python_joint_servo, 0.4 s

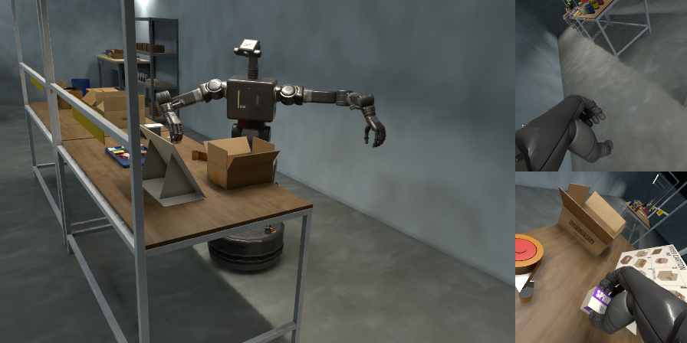R joints 48 61 -29 100 87 -77 -25, 482 -311 933, 0 0 -100, 64 77 0, 37, tips 15 19 124, 21 71 125, 4 71 125, -12 71 122, -27 68 109. L joints 51 91 -40 76 75 -68 28, 407 693 980, -6 -5 -100, -76 -64 7, 40, tips 15 -19 124, 21 -74 126, 4 -75 125, -13 -75 121, -27 -77 109. Torso joints 260. Base. Camera 2499 445 1491, -93 -15 -32, -17 98 5
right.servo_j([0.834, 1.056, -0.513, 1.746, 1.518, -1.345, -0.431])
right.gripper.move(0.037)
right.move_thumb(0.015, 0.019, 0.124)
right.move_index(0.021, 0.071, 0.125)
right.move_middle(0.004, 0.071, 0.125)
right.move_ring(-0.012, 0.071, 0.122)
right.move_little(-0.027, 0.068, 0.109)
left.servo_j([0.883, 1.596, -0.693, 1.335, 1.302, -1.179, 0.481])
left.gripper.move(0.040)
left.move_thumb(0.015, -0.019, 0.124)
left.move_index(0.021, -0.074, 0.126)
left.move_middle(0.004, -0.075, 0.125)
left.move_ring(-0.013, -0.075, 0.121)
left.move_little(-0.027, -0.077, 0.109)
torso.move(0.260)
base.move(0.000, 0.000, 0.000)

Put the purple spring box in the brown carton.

right.servo_j([1.040, 0.853, -0.616, 1.816, 1.370, -1.465, -0.144])
right.gripper.move(0.022)
right.move_thumb(0.014, 0.033, 0.122)
right.move_index(0.021, 0.064, 0.123)
right.move_middle(0.004, 0.068, 0.124)
right.move_ring(-0.012, 0.068, 0.121)
left.servo_j([0.883, 1.597, -0.693, 1.334, 1.304, -1.178, 0.480])
left.move_ring(-0.013, -0.075, 0.122)
